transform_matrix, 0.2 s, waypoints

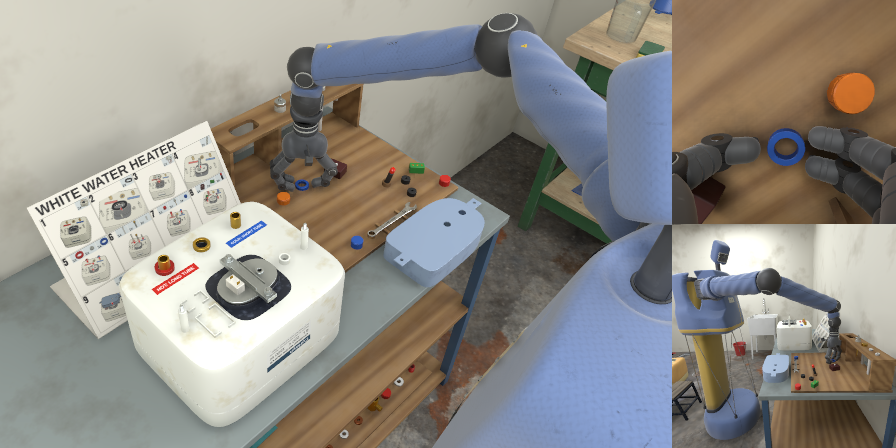R 929 -312 15, 1 0 -100, 60 80 1, 42, tips 0 -33 158, 15 31 160, -15 32 160. Base. Camera -12 527 1113, 50 -52 -70, -67 -74 7
matrix: -0.802 0.598 0.006 0.929 0.598 0.802 0.004 -0.312 -0.002 0.007 -1.000 0.015; gripper: 0.042; thumb: 0.000 -0.033 0.158; index: 0.015 0.031 0.160; middle: -0.015 0.032 0.160
base: 0.000 0.000 0.000

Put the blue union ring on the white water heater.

matrix: -0.802 0.598 0.007 0.929 0.598 0.802 0.004 -0.312 -0.003 0.007 -1.000 0.015; gripper: 0.033; thumb: 0.000 -0.027 0.158; index: 0.015 0.026 0.160; middle: -0.015 0.028 0.160
